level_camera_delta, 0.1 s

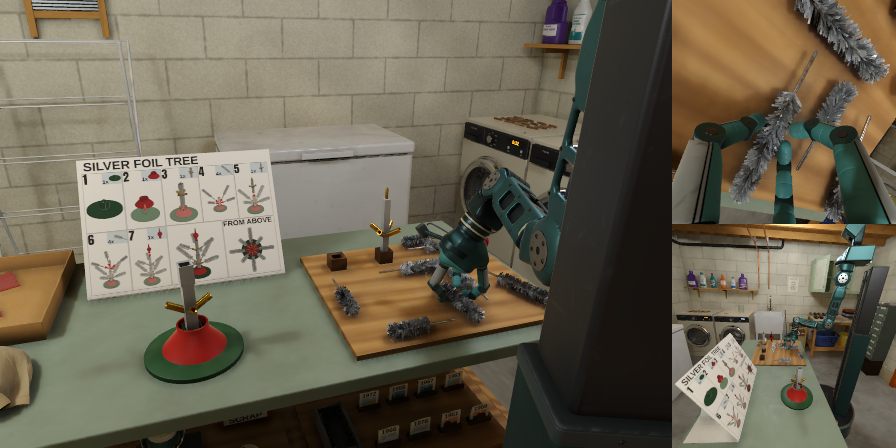R 254 490 867, 6 95 31, 92 -17 35, 27, tips 0 -34 153, 14 8 148, -14 8 148. Base. Camera 526, 0 37 93, 100 -1 0

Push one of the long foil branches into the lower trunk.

R500490500500500500485t500531486i492489494m510488493 B500500500
